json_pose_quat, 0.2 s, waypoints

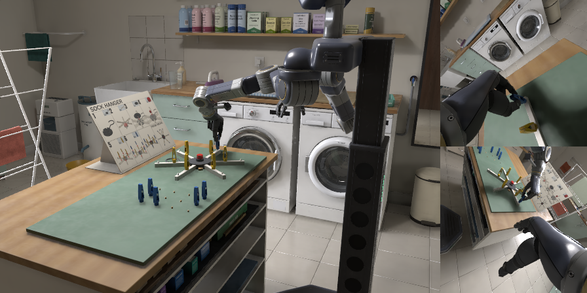R 270 -402 172, 0 0 -100, 71 71 0, 96, tips 15 -12 123, 21 106 124, 4 106 125, -13 107 122, -28 104 102. L 535 -153 90, 0 -2 -100, -4 100 -2, 3, tips 16 -34 124, 16 -59 125, 6 -45 64, -10 -42 57, -22 -41 52. Base. Camera -252 1441 603, 42 -86 -30, -90 -43 -1
{"right": {"position": [0.270, -0.402, 0.172], "rotation": [0.001, 0.381, 0.924, 0.002], "gripper": 0.096, "thumb": [0.015, -0.012, 0.123], "index": [0.021, 0.106, 0.124], "middle": [0.004, 0.106, 0.125], "ring": [-0.013, 0.107, 0.122], "little": [-0.028, 0.104, 0.102]}, "left": {"position": [0.535, -0.153, 0.090], "rotation": [0.001, -0.022, 1.000, -0.011], "gripper": 0.003, "thumb": [0.016, -0.034, 0.124], "index": [0.016, -0.059, 0.125], "middle": [0.006, -0.045, 0.064], "ring": [-0.010, -0.042, 0.057], "little": [-0.022, -0.041, 0.052]}, "base": [0.000, 0.000, 0.000]}

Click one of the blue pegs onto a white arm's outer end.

{"right": {"rotation": [0.001, 0.381, 0.924, 0.003]}, "left": {"position": [0.534, -0.153, 0.088], "rotation": [0.001, -0.022, 1.000, -0.010], "gripper": 0.000, "thumb": [0.016, -0.041, 0.122], "index": [0.017, -0.052, 0.123], "little": [-0.021, -0.041, 0.052]}}
